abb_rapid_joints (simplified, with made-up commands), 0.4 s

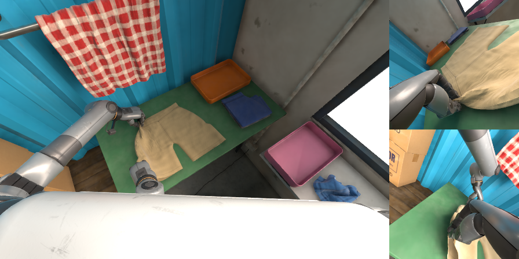R joints 8 6 -89 97 -28 -69 63, 243 205 87, 5 5 -100, 81 58 7, 0, tips 15 40 124, 23 46 123, 6 50 125, -13 48 120. L joints 8 45 -26 87 76 -47 -53, 518 289 24, 5 -2 -100, -56 83 -5, 1, tips 16 -33 125, 24 -50 125, 6 -51 126, -13 -48 120. Torso joints 805. Base. Head 2 62. Camera 115 3 741, 47 2 -88, 4 -100 0
T_ROB_R: MoveAbsJ [8.4,5.6,-89.2,96.7,-27.7,-69.3,63.2], v10, fine, tool0;
T_ROB_R: g_MoveTo 0.0;
T_ROB_R: Set_thumb [14.9,39.9,124.1];
T_ROB_R: Set_index [23.4,46.2,123.5];
T_ROB_R: Set_middle [5.6,50.1,125.2];
T_ROB_R: Set_ring [-12.7,47.9,120.5];
T_ROB_L: MoveAbsJ [8.1,45.2,-25.7,86.6,76.0,-47.3,-53.3], v10, fine, tool0;
T_ROB_L: g_MoveTo 0.6;
T_ROB_L: Set_thumb [15.9,-33.4,124.6];
T_ROB_L: Set_index [23.8,-50.4,124.9];
T_ROB_L: Set_middle [5.6,-50.7,126.1];
T_ROB_L: Set_ring [-12.7,-47.9,120.5];
Set_torso [805.2];
Set_base [0.0,0.0,0.0];
Set_head [2.0,62.0];

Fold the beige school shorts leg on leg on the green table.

T_ROB_R: MoveAbsJ [7.7,6.3,-88.2,99.4,-28.1,-71.8,63.0], v40, fine, tool0;
T_ROB_R: Set_thumb [21.1,74.7,106.6];
T_ROB_R: Set_index [22.5,29.6,115.0];
T_ROB_R: Set_middle [5.6,38.3,119.2];
T_ROB_R: Set_ring [-12.2,47.9,120.5];
T_ROB_L: MoveAbsJ [5.6,46.9,-26.0,93.7,68.3,-44.7,-47.2], v80, fine, tool0;
T_ROB_L: g_MoveTo 0.0;
T_ROB_L: Set_thumb [21.0,-70.5,107.5];
T_ROB_L: Set_index [21.8,-29.8,115.2];
T_ROB_L: Set_middle [5.6,-38.2,119.5];
T_ROB_L: Set_ring [-12.2,-48.7,120.4];
Set_base [0.3,0.0,0.0];
Set_head [1.9,61.8];
